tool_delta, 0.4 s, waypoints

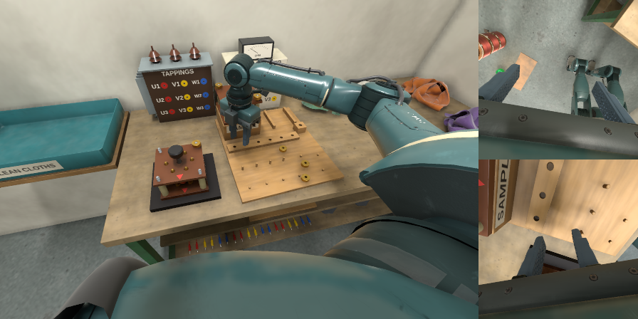R 1 412 467, 0 100 0, 75 0 -66, 41. L -468 200 1, 0 100 0, 87 0 50, 110. Base. Head -30 48. Camera 513, 0 74 67, 100 0 0

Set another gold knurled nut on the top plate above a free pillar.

R545534516500500450500 L500500500 B500500500
